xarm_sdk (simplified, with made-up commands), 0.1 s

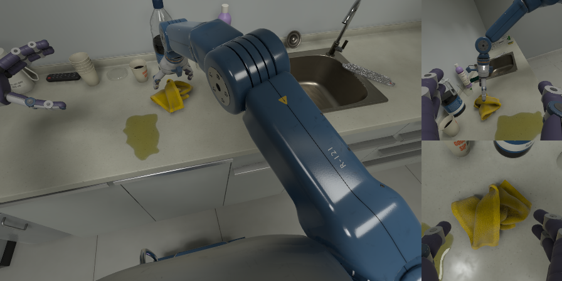R 772 -11 958, 41 13 -90, 30 -95 0, 115, tips 0 -67 145, 12 65 147, -12 65 147. L 600 260 1146, 17 -98 -6, -89 -13 -43, 126, tips 0 75 145, 12 -74 147, -12 -74 147. Camera 149 -16 1435, 56 -13 -82, -22 -98 0
right.set_servo_cartesian([771.6, -11.4, 957.6, 179.8, -25.4, 17.5])
right.set_gripper_position(774)
right.move_thumb(0.0, -66.7, 145.3)
right.move_index(11.5, 65.3, 146.7)
right.move_middle(-11.5, 65.3, 146.7)
left.set_servo_cartesian([600.4, 259.7, 1145.9, -98.5, -64.0, -162.3])
left.set_gripper_position(850)
left.move_thumb(0.0, 75.1, 145.4)
left.move_index(11.5, -74.1, 146.5)
left.move_middle(-11.5, -74.1, 146.5)

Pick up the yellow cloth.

right.set_servo_cartesian([771.6, -11.7, 957.4, 179.8, -25.3, 17.5])
right.set_gripper_position(773)
right.move_thumb(0.0, -66.7, 145.1)
right.move_index(11.5, 65.0, 146.3)
right.move_middle(-11.5, 65.0, 146.3)
left.set_servo_cartesian([600.7, 259.7, 1145.6, -98.5, -64.0, -162.3])
